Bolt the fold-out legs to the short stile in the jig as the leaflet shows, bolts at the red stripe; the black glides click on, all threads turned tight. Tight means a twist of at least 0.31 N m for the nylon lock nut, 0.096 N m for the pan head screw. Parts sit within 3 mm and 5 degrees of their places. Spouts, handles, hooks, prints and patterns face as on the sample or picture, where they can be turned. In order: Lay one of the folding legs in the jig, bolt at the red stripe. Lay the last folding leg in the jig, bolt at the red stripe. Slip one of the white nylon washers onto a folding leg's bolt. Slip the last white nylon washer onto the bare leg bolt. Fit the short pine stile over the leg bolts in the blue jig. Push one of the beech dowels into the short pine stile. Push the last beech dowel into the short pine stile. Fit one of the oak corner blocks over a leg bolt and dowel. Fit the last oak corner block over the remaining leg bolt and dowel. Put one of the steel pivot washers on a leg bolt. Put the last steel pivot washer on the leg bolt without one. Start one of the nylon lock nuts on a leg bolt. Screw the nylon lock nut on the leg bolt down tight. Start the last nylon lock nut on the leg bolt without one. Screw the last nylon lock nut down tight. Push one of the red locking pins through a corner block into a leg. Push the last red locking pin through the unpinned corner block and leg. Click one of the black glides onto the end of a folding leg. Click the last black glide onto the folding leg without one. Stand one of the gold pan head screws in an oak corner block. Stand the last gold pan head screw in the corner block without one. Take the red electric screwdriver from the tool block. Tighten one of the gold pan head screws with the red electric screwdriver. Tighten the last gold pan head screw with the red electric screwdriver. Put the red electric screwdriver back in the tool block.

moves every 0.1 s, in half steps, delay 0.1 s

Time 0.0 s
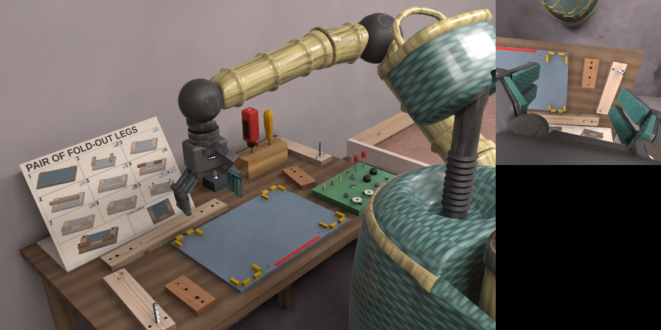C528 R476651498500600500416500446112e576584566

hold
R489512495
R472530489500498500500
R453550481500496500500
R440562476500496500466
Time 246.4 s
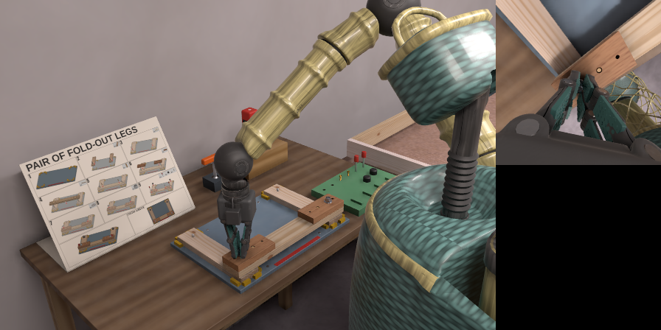C528 R489693514500600500599500483009e580564551

hold
hold
hold
hold
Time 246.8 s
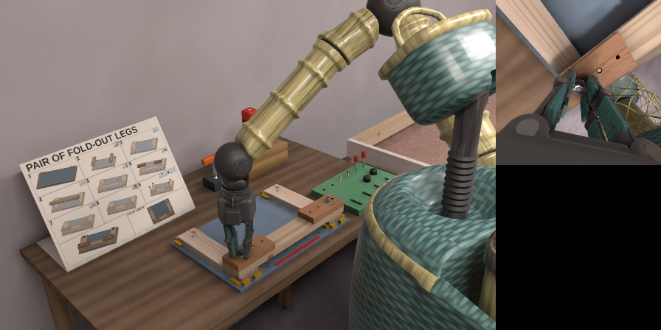C528 R489693514500600500599500484020e580564551

hold
hold
hold
R500502500
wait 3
R500486498
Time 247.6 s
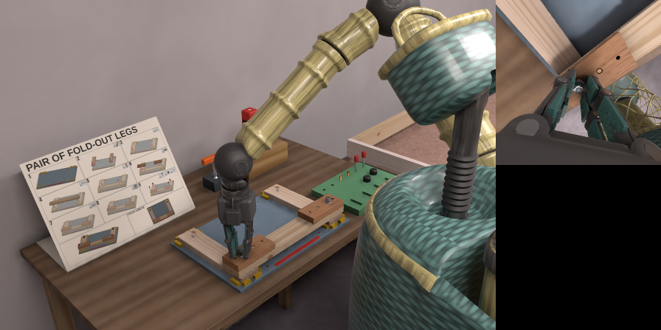C528 R489694514500600500599500484020e580564551

R503474503
R517468522500492500500
R535470545500482500500
R547478562500472500500
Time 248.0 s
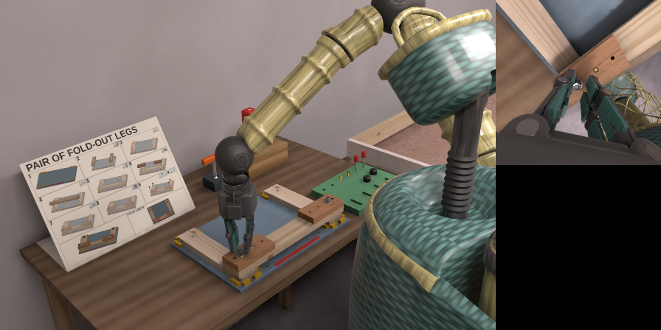C528 R492688517500600500599500488020e588563555

R552486567500466500506
R554490570500462500500
R554494570500460500500
R555494572500460498500
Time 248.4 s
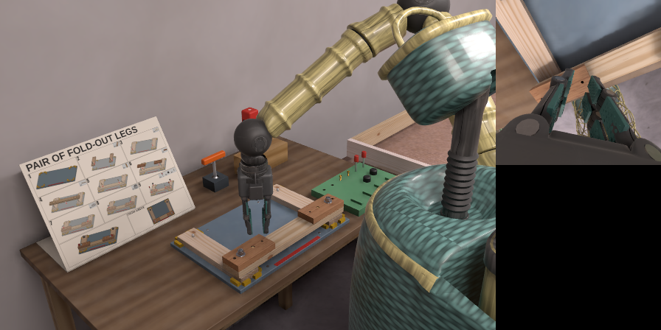C528 R503685532500600500599500514026e606569566

R553494572500460498500
R554496570500462500500
R554498570502462500500
R555498572502462498500
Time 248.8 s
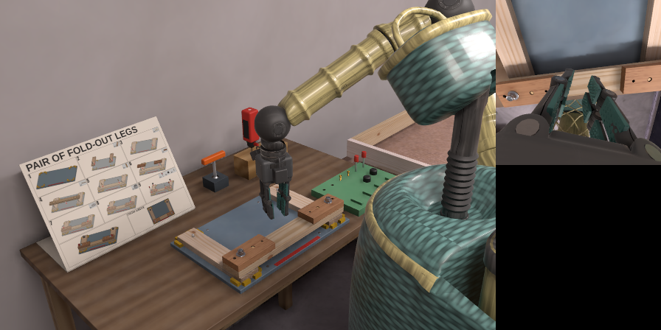C528 R515684548499600500591501542026e624576574

R553496572500460498500
R554496570500460498500
R554498570500462500500
R554498570500462500500
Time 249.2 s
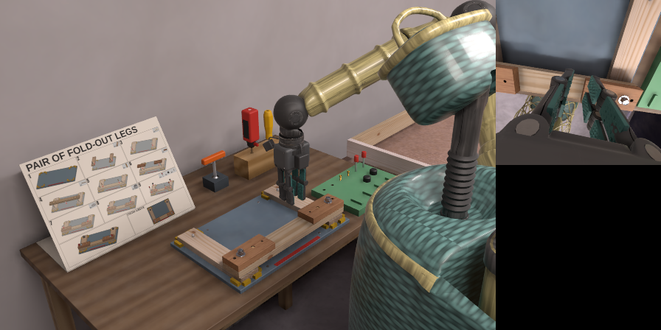C528 R526684564500600500575500566026e641584579

R553498572500460500500
R551498571502460500500
R554498570502462498500
R554498570502462498500
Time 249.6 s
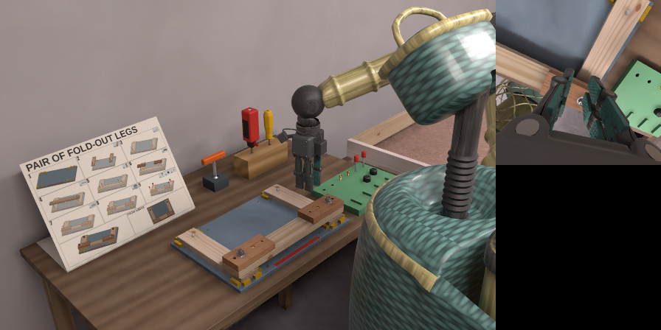C528 R538684579499600500553500585026e656592581

R553500572500460498500
R553500572500460500500
R553500572500462500500
R554500570502462500500
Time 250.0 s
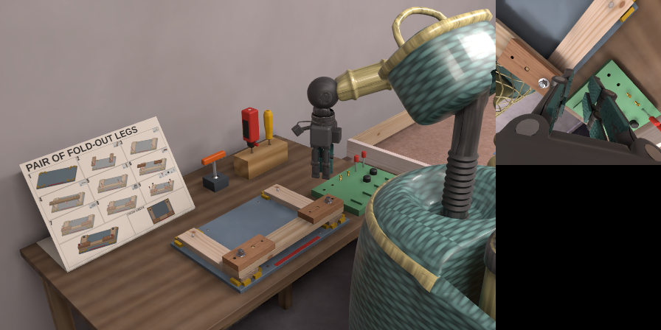C528 R549683595499600500526500597026e668600581

R553500572502460500500
R553500572500460498500
R553500572500460498500
R552500569502462500500
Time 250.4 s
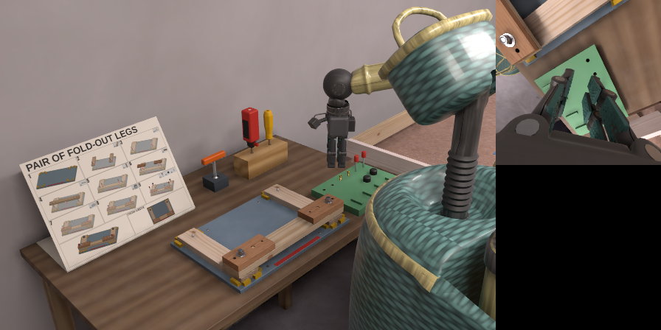C528 R561684611500600499497501600026e678606580

R552500569502462500500e533532497
R553502572502460498500
R553504572502460498500
R553504572500460500500
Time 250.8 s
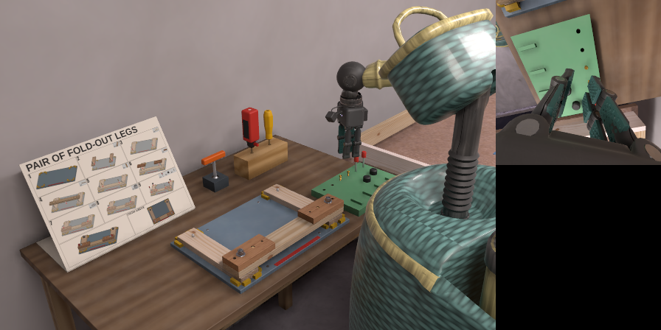C528 R573684626500600500468500595026e684613579

R554504570500462500500
R552508569502468498500
R547512564502474498500
R539516552
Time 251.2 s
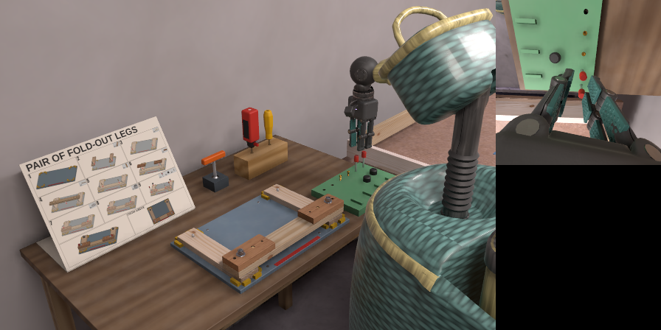C528 R584686641500600500445500584026e687617579

R526518537502496500500
R512510519
R503502505
hold
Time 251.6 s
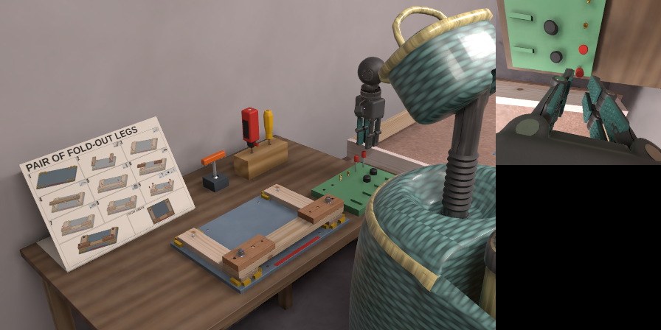C528 R589689648500600500442500581026e688618579

hold
hold
hold
R497498497
hold
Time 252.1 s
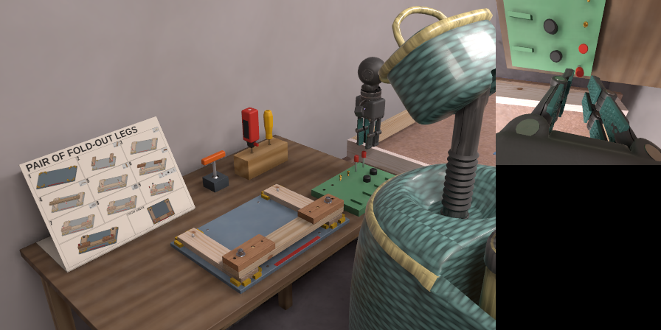C528 R589689648500600500442500581026e688618579

hold
hold
R500514498
R503528497498500500500
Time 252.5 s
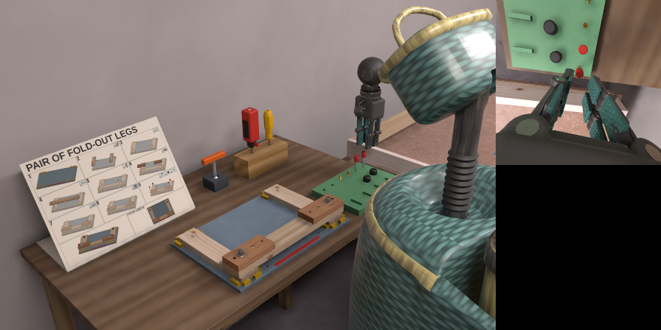C528 R589689648500600501442499581026e688619579

R502530498
R500522500
R498512500
R498508498
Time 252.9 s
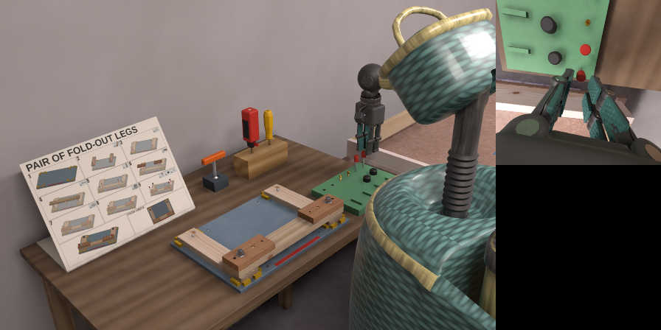C528 R590695648500600499442500581026e688620580

hold
hold
R500498500500500500482
hold
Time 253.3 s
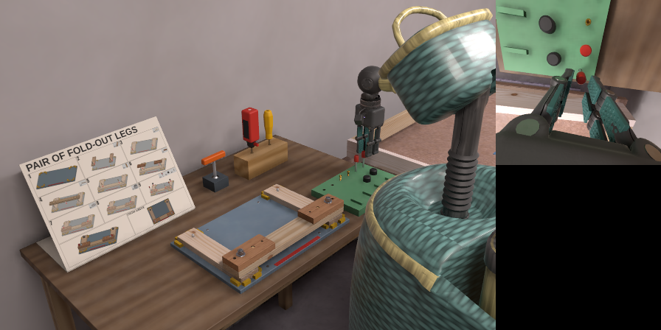C528 R590696648500600500442500581026e688620580

hold
hold
hold
hold
R498478498
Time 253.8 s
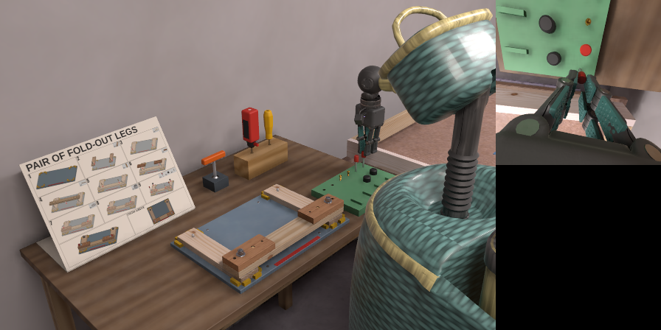C528 R590696648500600500442500581014e688620580

R499456494
R500446471500498500500
R499450442500496500500
R495458415500494500500
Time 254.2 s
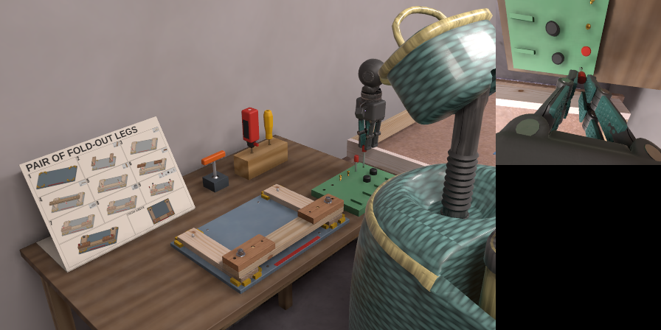C528 R590687644500600500441500581014e692618577

R491466397500494500500e536504477
R482472391498494500500
R475476392498494500500
R465478394498494498500
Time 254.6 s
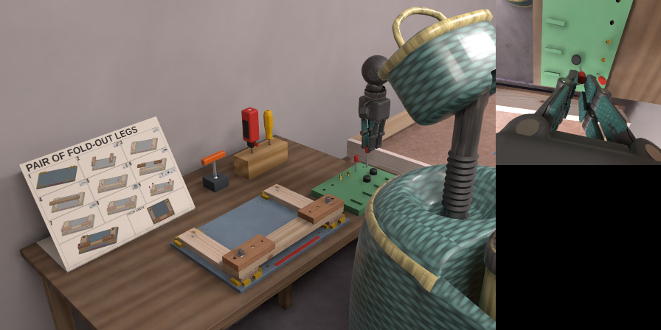C528 R587680623499600501438499578014e698618573

R456480396498494500500
R447482400498492500500
R439484406498492500500
R430486410498494500500
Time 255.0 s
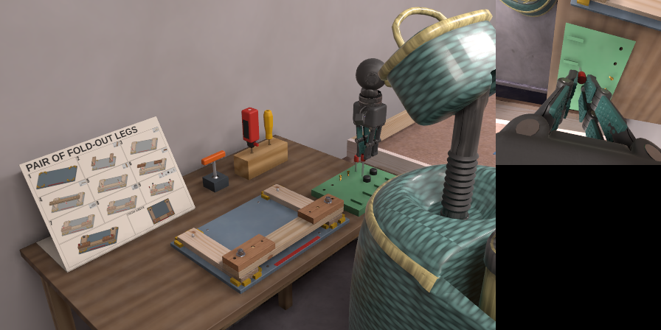C528 R578676601500600501434499575014e694612573

R425488415498494500500
R421492423498494500500e433464524
R423500433498494502500
R439512453
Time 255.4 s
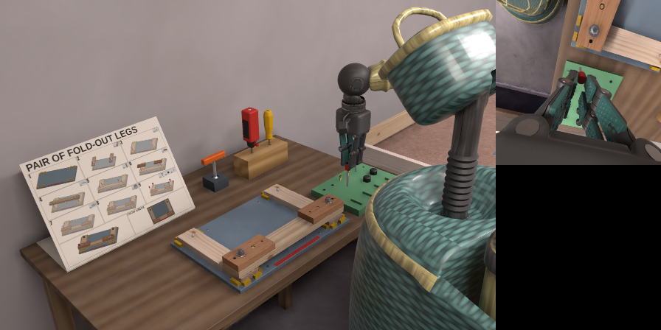C528 R562674584501600501430500572014e680603577

R460518470
R480514487
R493506496500500500500
R498500500
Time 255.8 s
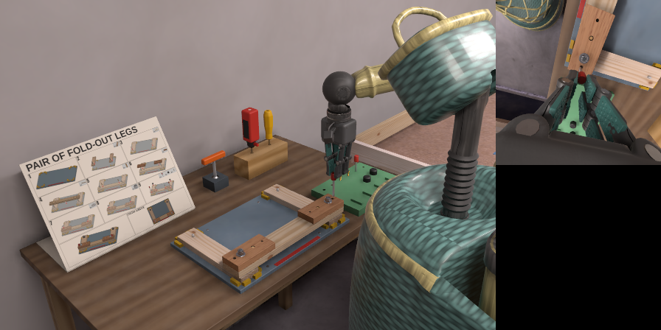C528 R555677579500600500430500571014e675602579

hold
hold
R500504500500500502500
R500508500
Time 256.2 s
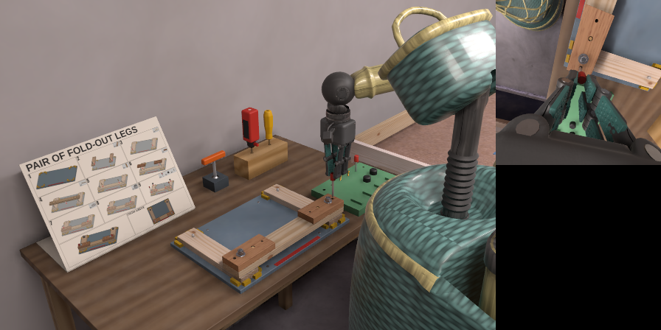C528 R555677579500600500430500571014e675602579

R500510500
R498510500
R498510500
R500510500
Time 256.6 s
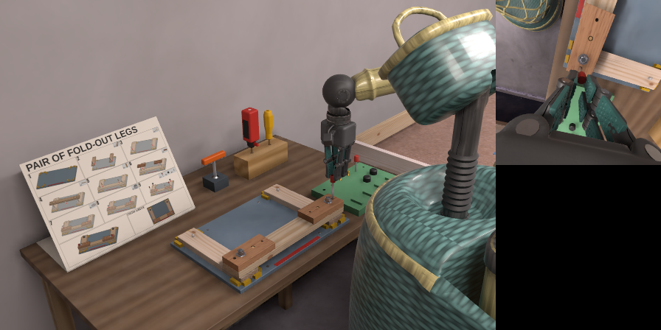C528 R555679579499600500430500571014e675603580

R500510500
R498510500
R498510500
R500510500
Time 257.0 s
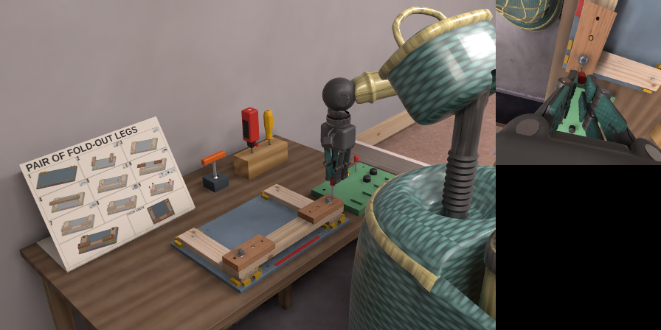C528 R555681579499600500430500571014e674603580

R500510498
R500510498
R498510500
R498510500
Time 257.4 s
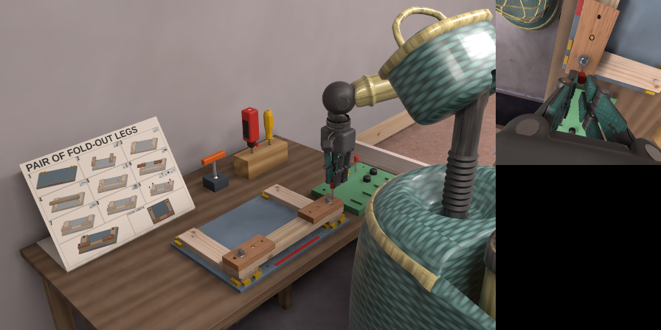C528 R555684579500600500430500571014e674604581

R498510500
R500510500
R500510500
R500510498
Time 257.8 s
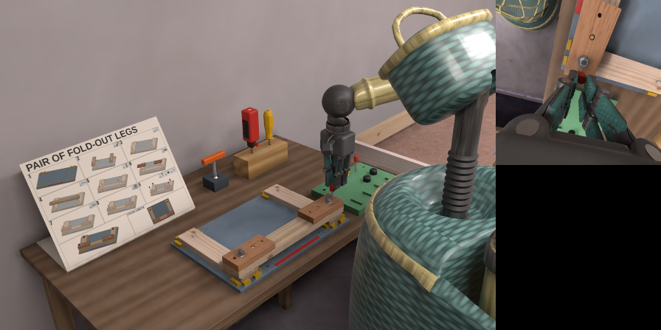C528 R555686579499600500430500571014e674605581

R498510498
R498510500
R500512500
R500512498
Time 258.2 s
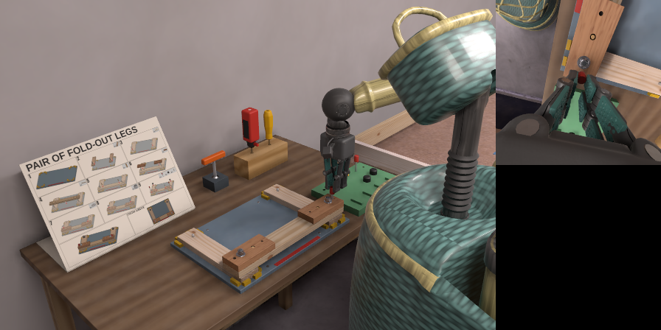C528 R555688579499600500430500571014e673606581

R500510498
R498510500
R498510500
R500510500
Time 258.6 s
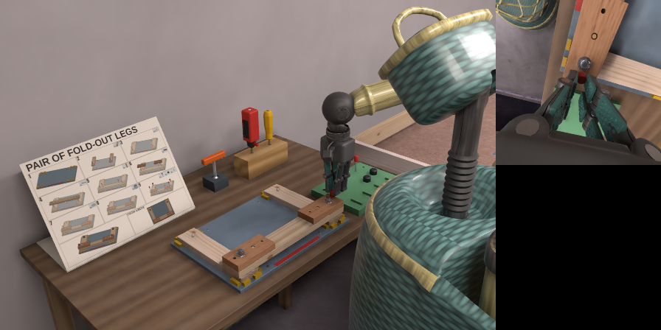C528 R555691579500600500430500571014e673606582

R500510500
R500508500
R498508500
R498500500
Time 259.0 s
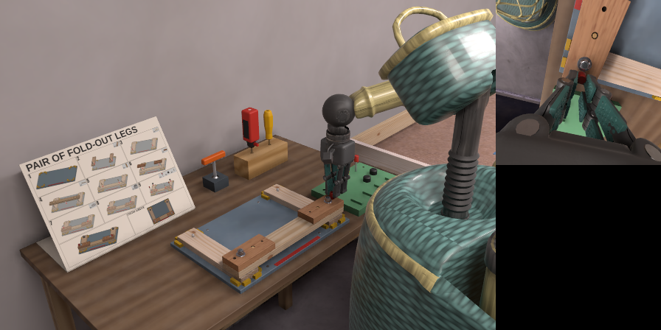C528 R555692579499600500430500571014e673607582

hold
hold
hold
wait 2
R500480498
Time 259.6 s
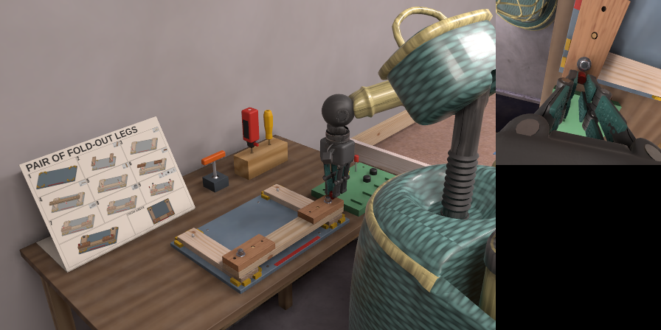C528 R555692579499600500430500571014e673607582

R500460498
R500448498
R500448498
R500452500
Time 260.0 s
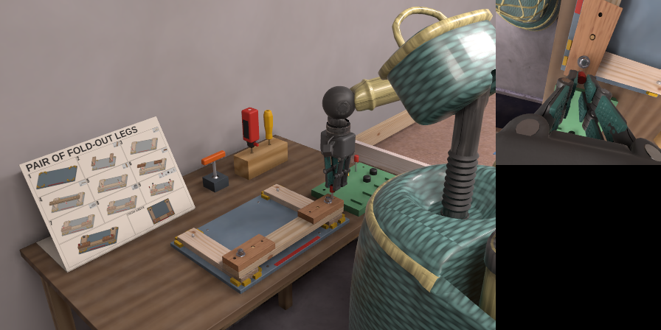C528 R555684579499600500430500571014e675603580

R498460500
R498476500
hold
hold
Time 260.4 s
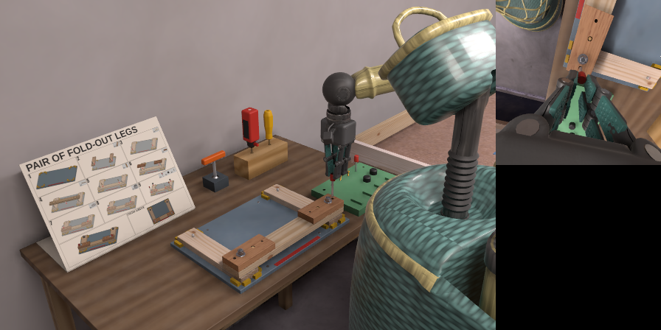C528 R555677579499600500430500571014e675601579

hold
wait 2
R500504500
R500508500
R500510500
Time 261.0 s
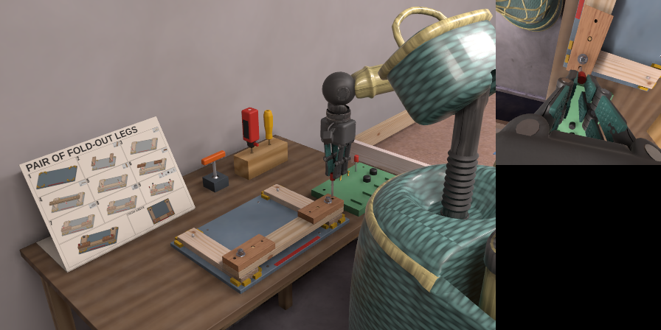C528 R555677579499600500430500571014e675601579

R500510500
R500510500
R500510500
R498510500
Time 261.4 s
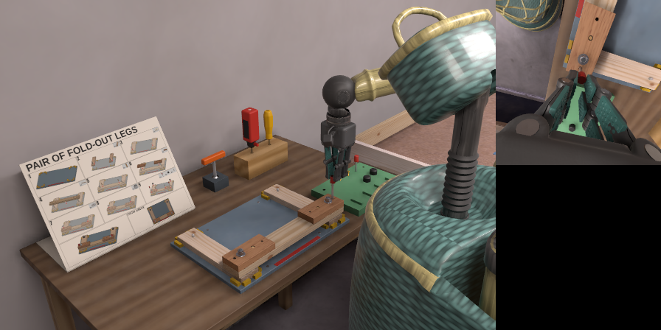C528 R555680579499600500430500571014e675602579

R498510500
R498510500
R500510498
R500510498
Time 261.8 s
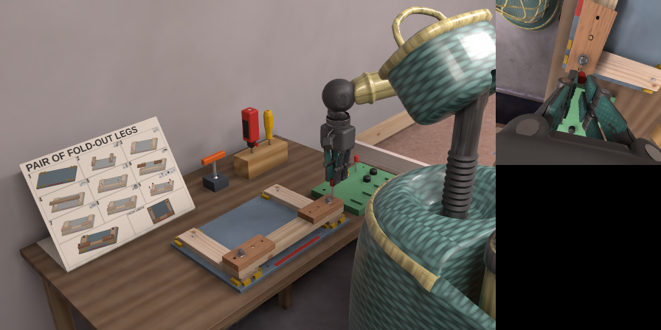C528 R555682579499600500430500571014e674603580

R500510500
R498510500
R498510500
R500510498
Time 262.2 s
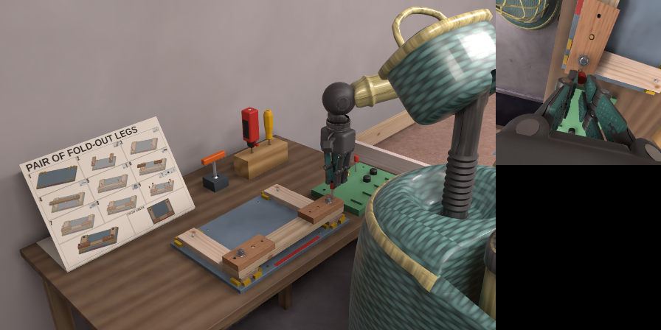C528 R555684579499600500430500571014e674604580

R500510498
R500510500
R498510500
R498510500
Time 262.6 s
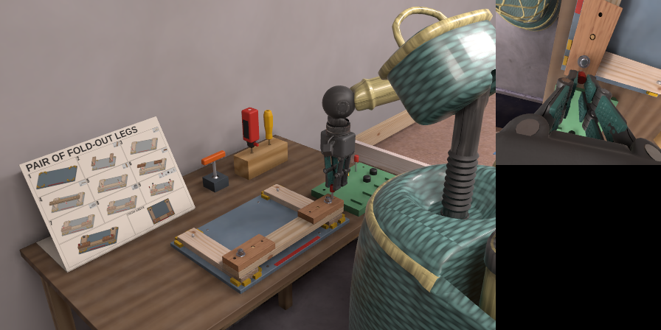C528 R555687579499600500430500571014e674604581

R500510500
R500510498
R498510498
R498510500
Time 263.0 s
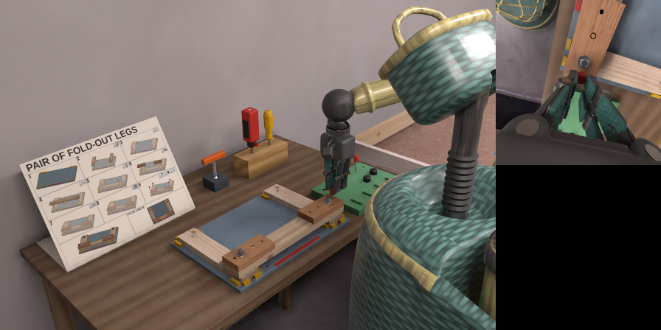C528 R555689579499600500430500571014e673605581

R498510500
R500510500
R500510500
R500510500
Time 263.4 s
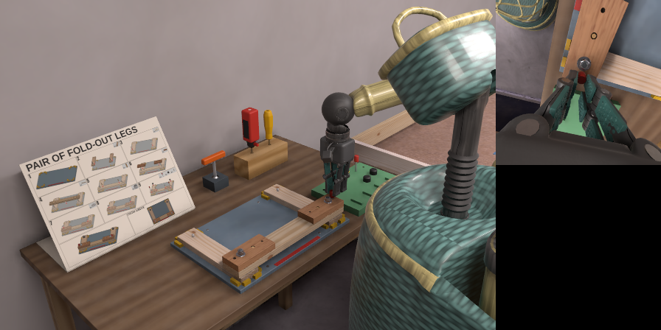C528 R555691579499600500430500571014e673606582

R500508498
R498504498
hold
R500504500500500500500
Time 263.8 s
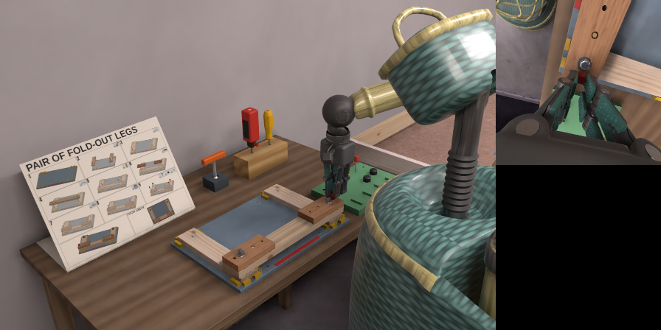C528 R555692579499600500430499571014e673606582

R500504500
hold
R500502500
R500500500500500500511
R500498500
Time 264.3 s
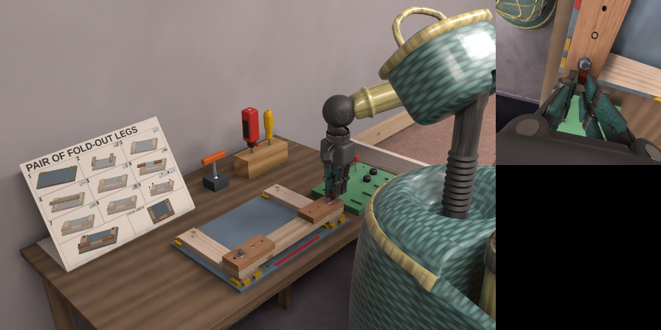C528 R555692579499600500430499571015e673606582

hold
hold
hold
hold
R498484498
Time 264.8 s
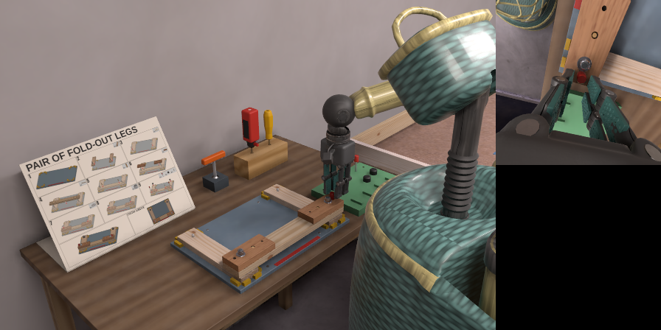C528 R555692579499600500430499571025e673606582

R500468502500502500500
R510460519500512500500e516496491
R520464539500522500500e525502489
R528474556500530500500e529506488
